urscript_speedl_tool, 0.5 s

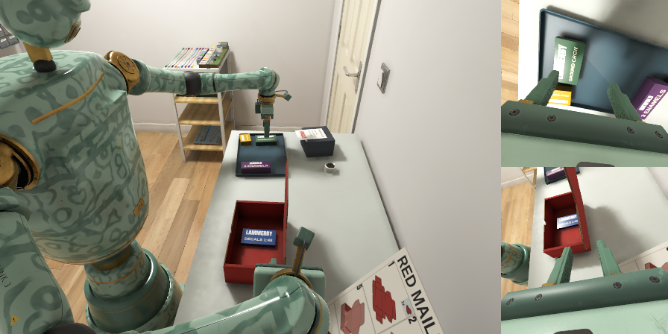R 57 508 356, 7 62 78, 100 0 -9, 39. L 48 620 1090, -1 100 -1, 2 -1 -100, 80. Base. Camera 1552, -2 60 80, 100 3 0

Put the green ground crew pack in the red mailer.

speedl(in_tool([0.000, 0.000, 0.000, 0.00, 0.00, 0.00]), a=5) # right
rq_move(164) # right
speedl(in_tool([0.006, -0.049, 0.003, 0.01, 0.00, -0.02]), a=5) # left
rq_move(70) # left
set_base([0.000, 0.000, 0.000])
